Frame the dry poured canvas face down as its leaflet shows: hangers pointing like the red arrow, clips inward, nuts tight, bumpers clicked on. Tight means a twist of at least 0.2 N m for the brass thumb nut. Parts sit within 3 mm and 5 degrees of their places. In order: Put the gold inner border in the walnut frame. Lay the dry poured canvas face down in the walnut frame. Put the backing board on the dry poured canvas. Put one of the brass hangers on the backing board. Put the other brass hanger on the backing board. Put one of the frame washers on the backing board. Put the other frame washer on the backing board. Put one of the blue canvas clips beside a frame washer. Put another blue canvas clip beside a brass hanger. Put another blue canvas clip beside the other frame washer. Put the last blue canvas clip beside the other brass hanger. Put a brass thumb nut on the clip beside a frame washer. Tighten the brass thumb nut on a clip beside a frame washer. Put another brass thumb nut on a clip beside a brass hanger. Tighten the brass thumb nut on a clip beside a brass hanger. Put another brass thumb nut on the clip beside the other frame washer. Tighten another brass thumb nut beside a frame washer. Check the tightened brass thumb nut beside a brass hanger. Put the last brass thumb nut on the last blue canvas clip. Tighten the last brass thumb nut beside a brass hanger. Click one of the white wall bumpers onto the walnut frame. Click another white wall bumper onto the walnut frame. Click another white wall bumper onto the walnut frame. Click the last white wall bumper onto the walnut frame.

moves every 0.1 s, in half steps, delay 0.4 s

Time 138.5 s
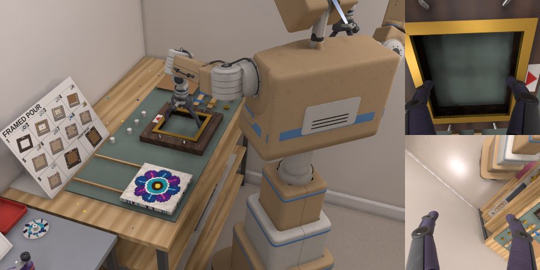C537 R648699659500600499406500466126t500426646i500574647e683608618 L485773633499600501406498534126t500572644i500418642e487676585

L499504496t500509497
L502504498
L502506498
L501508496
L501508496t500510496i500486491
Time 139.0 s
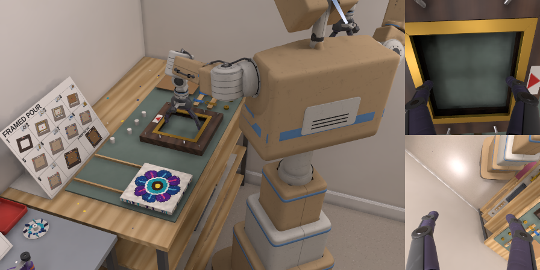C537 R648699659500600499406500466126t500426646i500574647e683608618 L484775633499600501406498534126t500572645i500417641e488677585

L501508496
L501508496
L499506496t500511496
L501502496
hold
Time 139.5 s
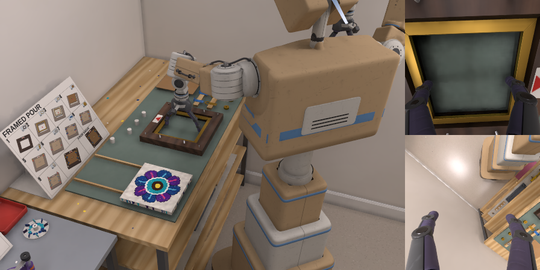C537 R648699659500600499406500466126t500426646i500574647e683608618 L485778633499600501406499534126t500571645i500417641e489679586

Lt500511495
L499496496
hold
L501496496
hold
hold
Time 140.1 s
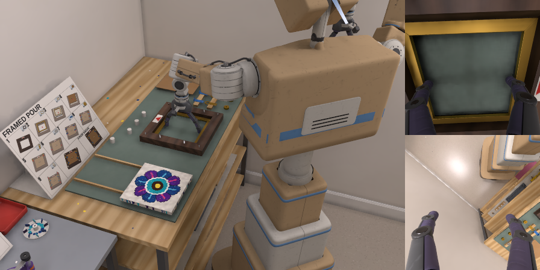C537 R648699659500600499406500466126t500426646i500574647e683608618 L485779633499600501406498534126t500572645i500417642e491680586

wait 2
Lt500498501i500504502
L501496494t500495502i500511505
Lt500495501i500512505
Li500511504
Li500509502
Lt500500501i500508502
Lt500485504i500529505
L499498496500500502500t500469503i500550502
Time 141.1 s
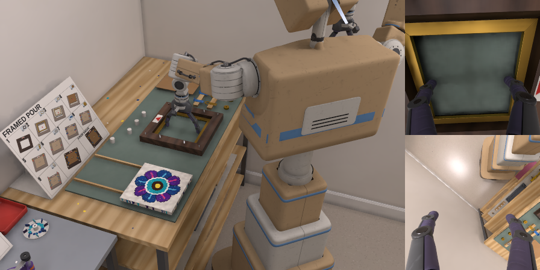C537 R648699659500600499406500466126t500426646i500574647e683608618 L485779633499600501406498534125t500567646i500426645e490680586

L499500496t500469501i500552500
Lt500481499i500538498
Lt500523497i500478497
Lt500534497i500455496
Lt500535495i500446493
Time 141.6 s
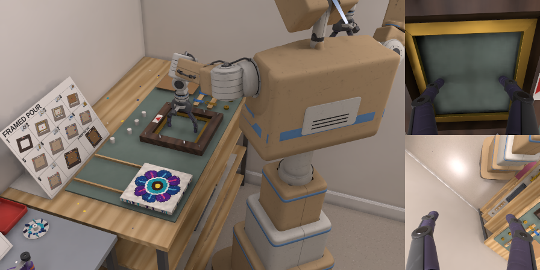C537 R648699659500600499406499466126t500426646i500574647e683608618 L485778633499600501406499534095t500554649i500442649e490680586

Lt500511497i500454489
Lt500500499i500473489
Lt500496501i500503501
L501496496500500500500i500515506
Li500518507
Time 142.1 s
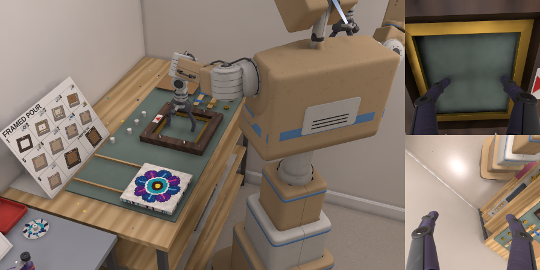C537 R648699659500600499406500466126t500426646i500574647e683608618 L484779633499600501406499534124t500570645i500430645e491680586

Li500511504
L501492496
L499470496i500506502
L496444491500496500500
L482430463500478500500i500501500
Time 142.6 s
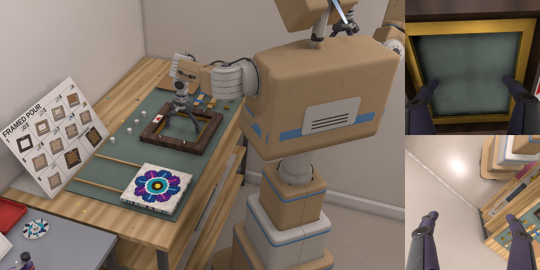C537 R648699659500600499406500466126t500426646i500574647e683608618 L485779633499600501406498534122t500567646i500429645e491680586

L467434431500460500500
L454456405500450498500
L447480392500446498500i500499500
L444494387498444498500
L442498385497444496500
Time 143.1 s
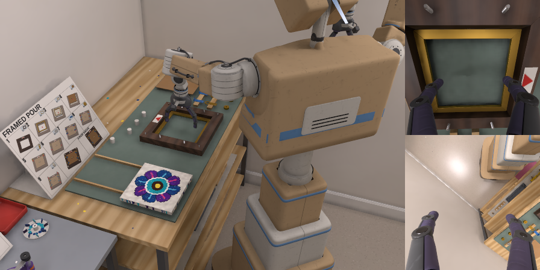C537 R648699660500600499406499466126t500426646i500574647e683608618 L482768629498600501403498524115t500567646i500435647e476672578

L442500387499444496500
L442498387500444498500
L444498385498444500500
L446496389500446498500
L444496389500444498500
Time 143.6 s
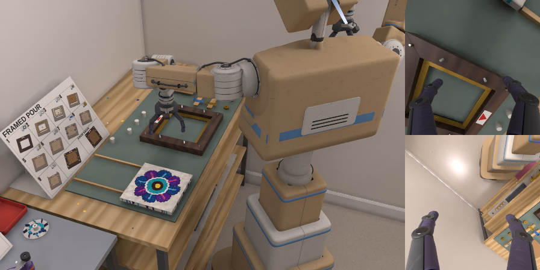C537 R647699659500600499406499466126t500426646i500574647e683608618 L469764604498600500402498479116t500567646i500434647e460671557

L445498391500446498500
L444498389500446500500
L447498392500446500500
L457498411500456500500
L465500432500466500500
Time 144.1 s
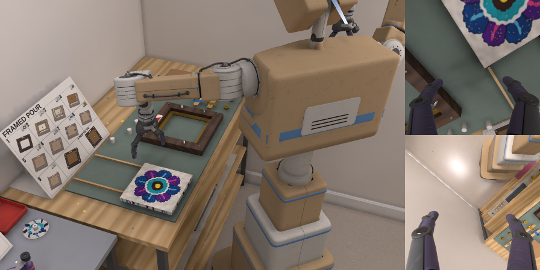C537 R647699659500600499406500466126t500426646i500574647e683608618 L453764574499600500426500433116t500567646i500434647e453668527

L481506457500478500500
L491510477500488500500
L498508490
L502504498
hold
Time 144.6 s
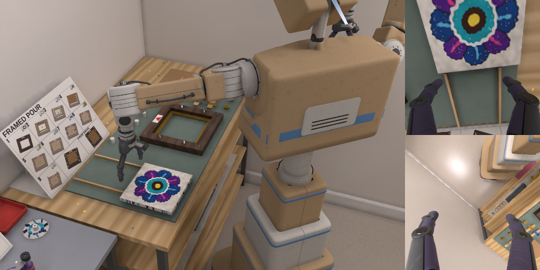C537 R647699659500600500406500466126t500426646i500574647e682608619 L440765548500600500463500407116t500567646i500434647e455663507

hold
hold
hold
hold
L504496501
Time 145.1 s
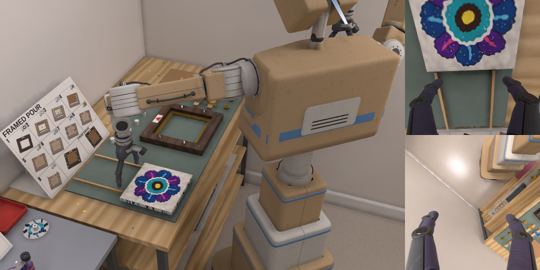C537 R647699659500600499406500466126t500426646i500574647e682608619 L439767546500600500466500406116t500567646i500434647e455663507

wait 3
L502506502
L500516502
L500526502
L502532502
L502526502
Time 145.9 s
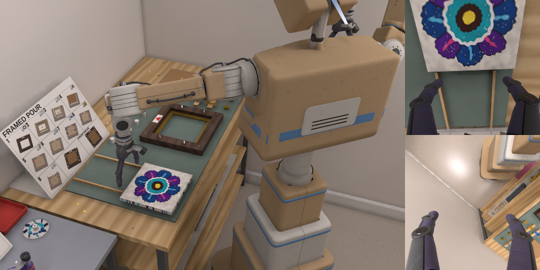C537 R647699659500600499406500466126t500426646i500574647e682608619 L439767547500600500466500406116t500567646i500434647e454663507

L504516499500500502500
L509506496
L519500492
L529496490
L536496486
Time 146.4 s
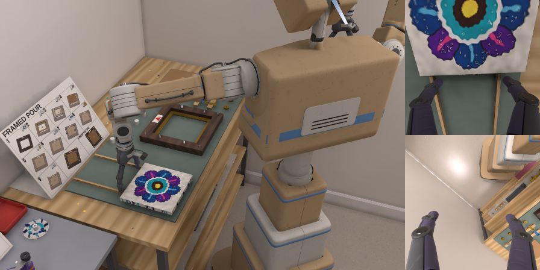C537 R647699659500600499406500466126t500426646i500574647e682608619 L439775548500600500466500406116t500567646i500434647e454667511

L540496486t500496501i500505501
L540496486t500488502i500516503
L540496486500498500500t500481503i500527503
L538498486t500483501i500525501
L530498488t500494500i500512500
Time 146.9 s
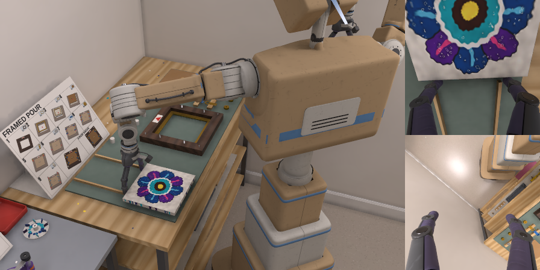C537 R647699659500600499406500466126t500426646i500574647e682608619 L445775545500600500466500406116t500567646i500434647e454665508

L525496491t500517497i500479497
L517496494t500520497i500474497
L511496496t500517497i500478497
L504492497t500504499i500491498
L498484500t500490501i500504499
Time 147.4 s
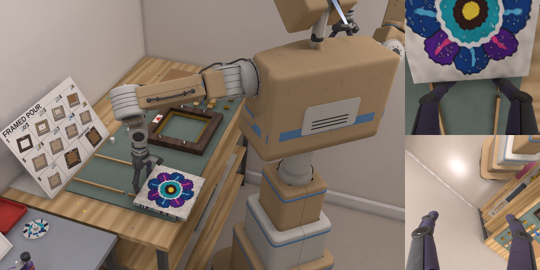C537 R647699659500600499406500466126t500426646i500574647e682608619 L453775542499600500466500406070t500547648i500461649e455664506

L498462502t500477501i500511500
L503434504502500498500t500483500i500512500
Re498502502 L518408510513504491500t500493499i500512500e521470443
L539396521525508483500t500501500i500512500e533470422
L567414537534510477500t500501500i500512500
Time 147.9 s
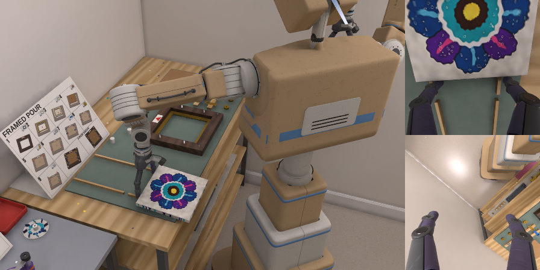C537 R647699659500600499406500466126t500426646i500574647e682608619 L455773542500600500466500406106t500561646i500439647e456662503

L588440551538512476500t500497500i500512500
L603462563539514474500t500493500i500512500
L607478566541512473500t500491500i500512500
L612486567541512473500t500491500i500512500
L612488567543512473500t500489500i500505500e494520511
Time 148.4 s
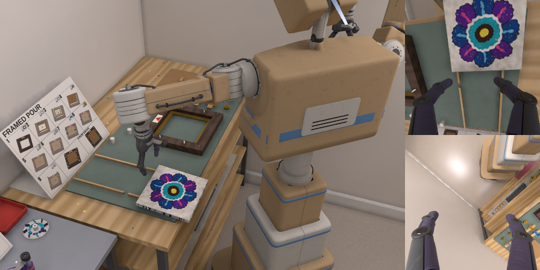C537 R647699659500600500406500466126t500426646i500574647e682609619 L465751548512597519463522410076t500549646i500457647e463655488

L612492567543512473500t500488500i500505500e483528526
L610496567541512473500t500492500i500501500
L610500567542512475500t500489497i500521494
L608504568542512475500t500496500i500502500
L607508566542512475500t500490497i500513496e475580615
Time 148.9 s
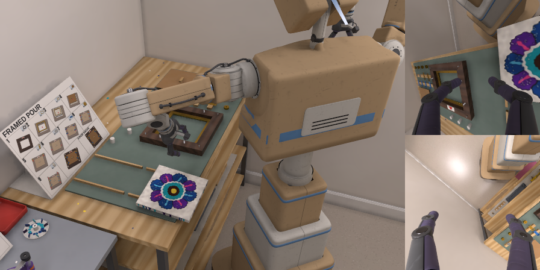C537 R647699659500600499406500466126t500426646i500574647e682608619 L491747565535582546462557427049t500537646i500472647e463657487

L610510567541512473500t500501501i500492502e496606617
L614512568543510473500t500502501
L610510567542510475500
L591508553533508481500i500496501
L565504538523504485500
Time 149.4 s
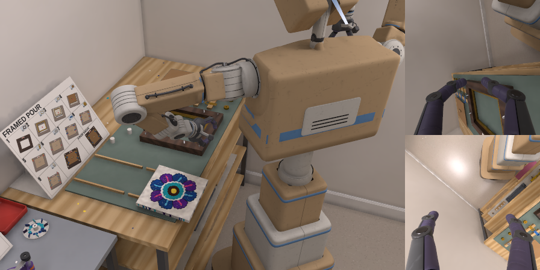C537 R647699659500600499406500466126t500426646i500574647e682608619 L523747586559548565474588460022t500522644i500483644e455675516

L537502519513502491500
L515500505505500497500
hold
hold
hold
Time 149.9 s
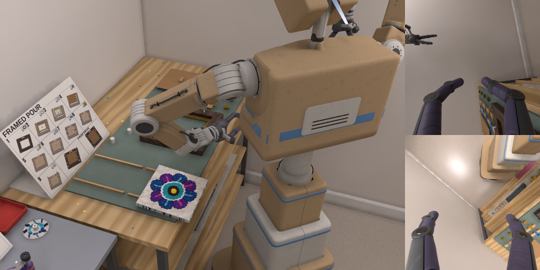C537 R648699659500600499406500466126t500426646i500574647e683608619 L546749600570515570490599489034t500525646i500475646e464698533

hold
L500498498
L500500498
hold
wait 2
Rt500498499i500502499
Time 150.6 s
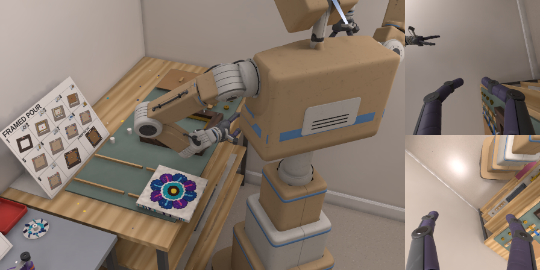C537 R648699659500600499406500466126t500426646i500574647e683608619 L546749601570514570490599490034t500525646i500475646e464698533

Rt500491495i500509495
Rt500482488i500519489
Rt500477483i500524484
Rt500482485i500521486
hold
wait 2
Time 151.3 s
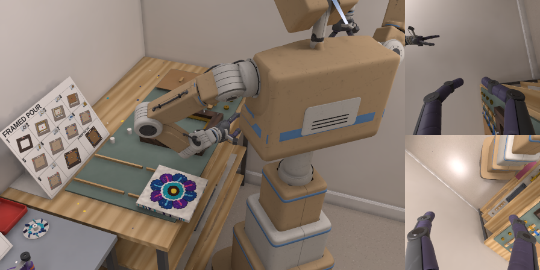C537 R648699659500600499406500466126t500413638i500586640e683608619 L546749601570514570490599490034t500525646i500475646e464698533

hold
B500500502
B500501508
B500502516
B500503525
B500503534
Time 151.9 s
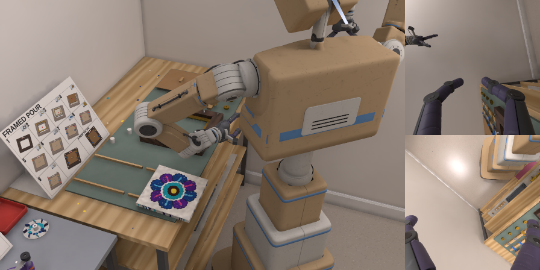C537 R647699659500600499406500466126t500399627i500602629e683608619 L546749601570514570490599490034t500525646i500475646e464698533

B500504542
B500505550
B500506557
B500506562
B500507569
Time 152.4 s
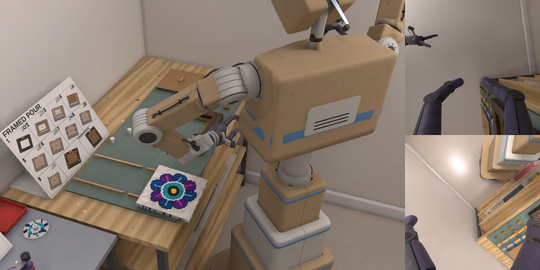C537 R634699664500600499410500456126t500399627i500602629e673608627 L539749595562514577491599489034t500525646i500475646e464698519

B499508574
B499508578
B500508580
B500508583
B499509585
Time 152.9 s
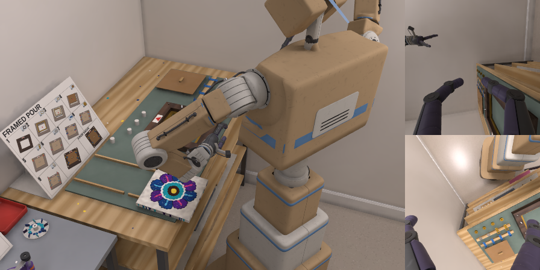C537 R601699669500600499423500436126t500399627i500602629e647608642 L526749579542514590494599487034t500525646i500475646e471698487

B499509584
B500509584
B500508580
B499508579
B499507575
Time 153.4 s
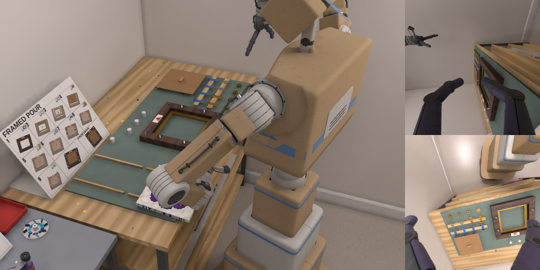C537 R563699664500600499443500418126t500399627i500602629e619608651 L515749558516514598498599486034t500525646i500475646e485698458

B500507569
B500507564
B500506558
B500505552
B500504543
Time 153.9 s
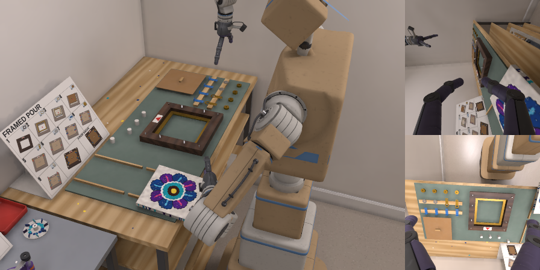C537 R523699646500600500472500404126t500399627i500602629e576608651 L511749530485514598502599486034t500525646i500475646e517698424

B500504536
B500503528
B500502520
B500501511
hold
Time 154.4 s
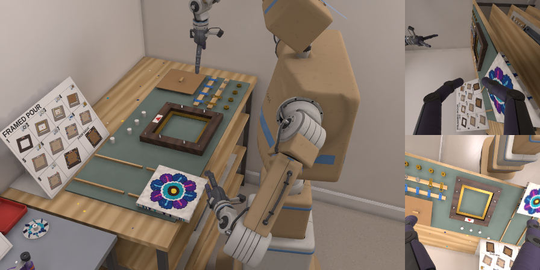C537 R503699631501600500490500401126t500399627i500602629e554608645 L512749514467514593505599487034t500525646i500475646e537698411

hold
hold
hold
hold
hold
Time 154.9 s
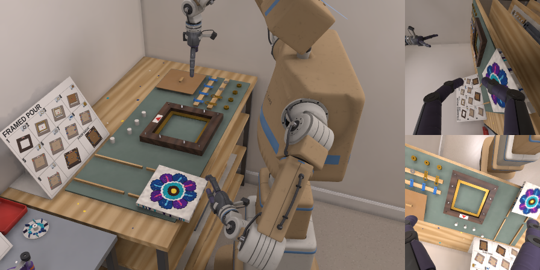C537 R499699627500600500494500400126t500399627i500602629e550608643 L513749511464514592505599487034t500525646i500475646e542698408

R501500506498502502500
R499502515493508506500e511504514
R497504525489514508500e521506522
R497508533484516513500e531512532
R496514538479522517500e541520543
R496518542475526519500e547526550
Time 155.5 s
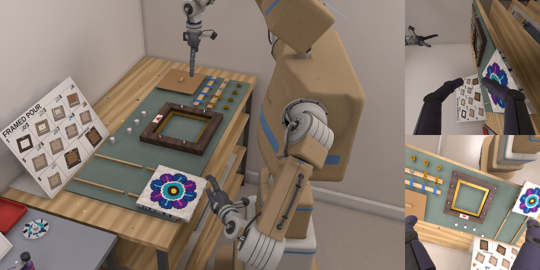C537 R499699629499600497491497400126t500399627i500602629e551609645 L512749511464514592505599487034t500525646i500475646e542698409

R496524542470530521500e554536554
R496530538464534524500e559548557
R496538529459536527500e563562558
R495542515454536526500e561572557
R492546500450536527500e556590554
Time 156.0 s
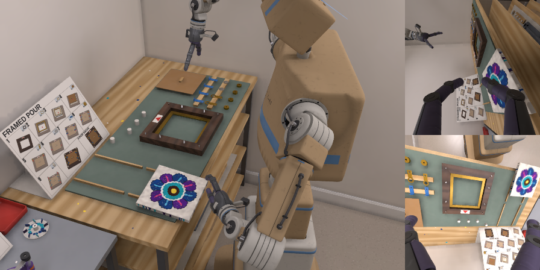C537 R496704638482596479472475407126t500399627i500602629e563615656 L513749511464514592505599487034t500525646i500475646e542698409

R490548484448536525500e548598545
R491550467443534522500e540606537
R490546451441530520500e528610527
R487542437442528518500e514612518
R488536423444524514500e504612507 Le502500500
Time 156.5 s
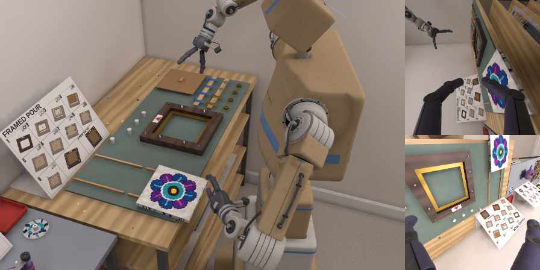C537 R493716641450573453456432441126t500399627i500602629e579635671 L513749511464514592505599487034t500525646i500475646e542698409

R489528417445520511500
R490520410449516510500
R494516411455512507500e472588485
R497508415458508505500e468574482
R499502416462504504500e463566479
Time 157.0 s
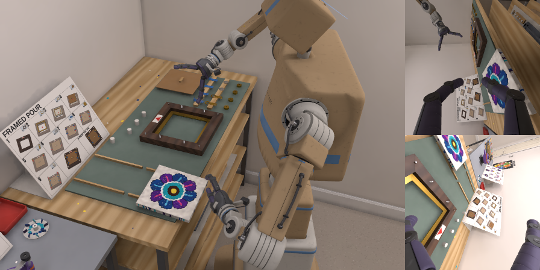C537 R489725625430538439459409490126t500399627i500602629e583659675 L513749511464514592505599487034t500525646i500475646e542698408

R504502428470502502500e469554480
R504496440476502501500e474542481
R505496454482500500500e478532484
R503494465486500501500e481524488
R504496479492500502500e488514492
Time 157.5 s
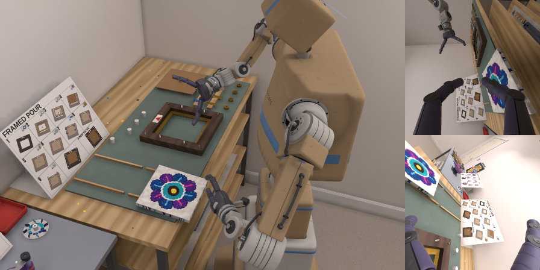C537 R487728603424509436464412530126t500399627i500602629e576681671 L513749511464514592505599487034t500525646i500475646e542698408

hold
hold
hold
hold
hold
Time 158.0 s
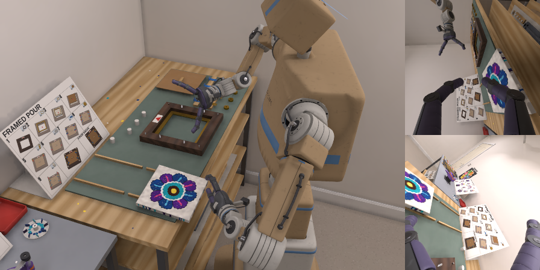C537 R487727593424500436465416541126t500399627i500602629e571689667 L513749511464514592505599487034t500525646i500475646e542698408

R502494498
R504494497
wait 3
Rt500511509i500488507 L500518502
Rt500512510i500486508 L499542504502500502500
Rt500512510i500488507 L497566507505500503500
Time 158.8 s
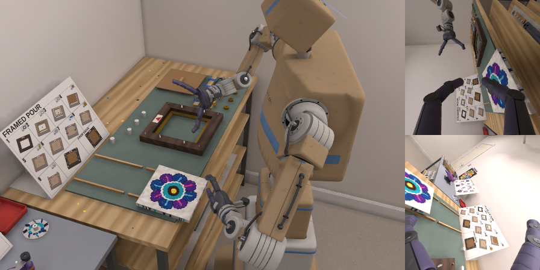C537 R487727593424500436465416541126t500399627i500602629e571689667 L513749511464514592505599487034t500525646i500475646e542698409

Rt500511508i500489507 L496580509505500505500
Rt500511507i500488508 L496588511505500505500
Rt500511507i500489508 L493586514503500504500
Rt500509505i500489506 L479574527503500504500
Rt500508503i500488504 L465558536503500504500
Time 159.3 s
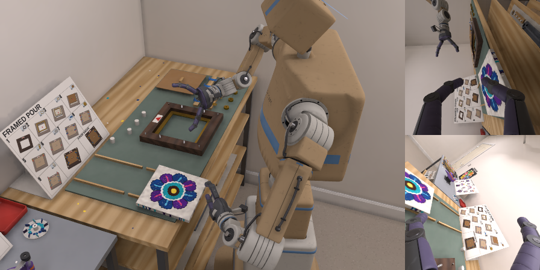C537 R487727593424500436465416541126t500413638i500588638e571689667 L512762513464510593503599490034t500525646i500475646e543708417

Rt500507501i500494502 L464532534503500504500
Ri500495501 L469512527
Rt500501501i500486504 L479502517
Rt500497500i500498500 L487498509t500495500i500505500
Rt500506502i500491502 L495498503
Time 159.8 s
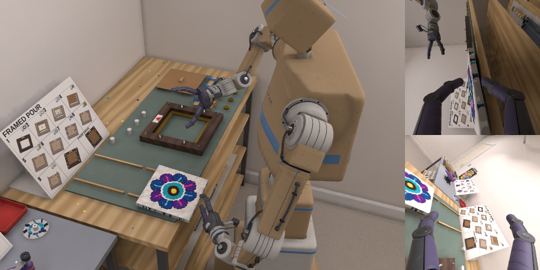C537 R487727593424500436465416541126t500428646i500571646e571689667 L505779520465504594499600495034t500525646i500475646e548723437

Rt500517504i500480503 Lt500495500
Rt500501500i500504499 Lt500495500i500505500
Ri500510497 Lt500495500i500504500
Rt500491497 Lt500495500i500505500
Lt500495500i500505500
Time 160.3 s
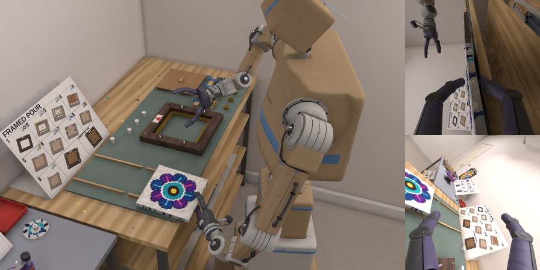C537 R487727593424500435465416541114t500432647i500563649e571689667 L502780523465505594499600495026t500521646i500479646e547724440

Lt500495500i500505500
Lt500499500i500501500
Lt500488495i500518492
Lt500477487i500534480
Lt500469481i500543470
hold
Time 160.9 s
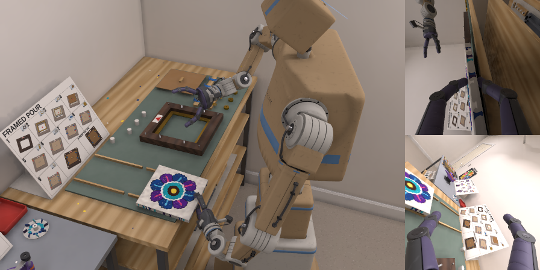C537 R487727593424500435465416541121t500431646i500569647e571689667 L502780523465505593499600494014t500514647i500484647e547724440

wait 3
L502494498
L500478500500498498500
L496458503499496494500e467470460
L489434508495492487500e451450443
L482418514493488477500
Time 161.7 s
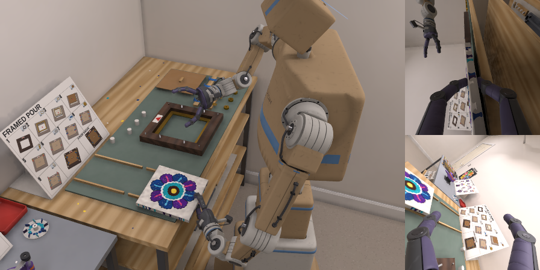C537 R487727593424500435465416541122t500430646i500569646e571689667 L502780523465505593499600495010t500512645i500486646e547724440

L482410520492486473500
L481410524494488473500t500473484i500544470
L477412525496488472500
L473414528496486470500e459456490
L468424533497482466500e452460506
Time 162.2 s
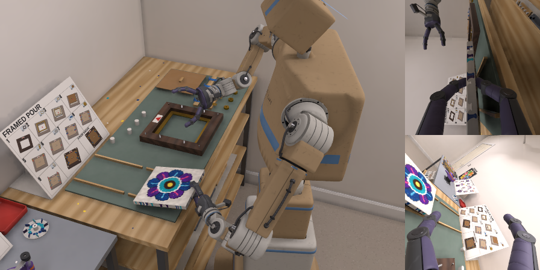C537 R487727593424500435465416541122t500430646i500569646e571689667 L498763526458516589516598490009t500511644i500485646e536711426

L459428539500480459500
L456432544501480457500i500544468
L456434542503478456500
L457438539506478458500
L455440540510478457500
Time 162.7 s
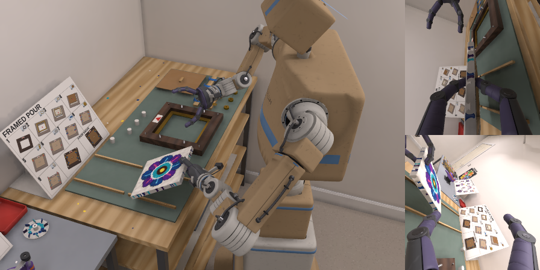C537 R487727593424500436465416541122t500430646i500569646e571689667 L491745534453532582544589490009t500511644i500485647e528702423

L457448538512478457500
L457452538513476456500
L457454539516476458500e464462554
R502500498 L459460537518476459500e474470550
R494514491 L460464535523476461500
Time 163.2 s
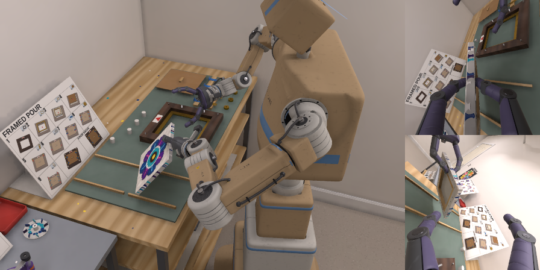C537 R487727593424500436465416541122t500430646i500569646e571689668 L478730545453547575576565507009t500511644i500485647e513691433

R484530483 L464470532523476463500
R469540470 L467478529526476466500t500474485i500545467e500522541
R457542460 L469482529526476468500e510542539
R457532462500500498500 L477488519523480475500e515546532
R466520466 L486492511520484479500e515540523
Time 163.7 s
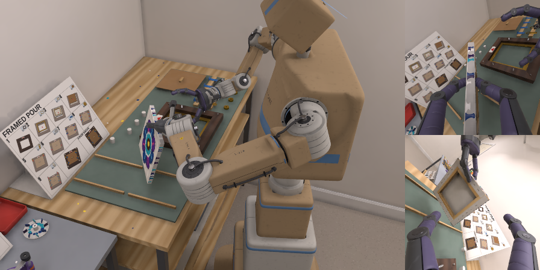C537 R486729592424500435465416541122t500430646i500569646e570690667 L466720556456552574590529533009t500511644i500485647e506683447

R479510478 L497494505514488489500e513532514
R487506484 L500496502509492494500
R494502491 L502496500505496497500e508516509
R497498495 L502496498
hold
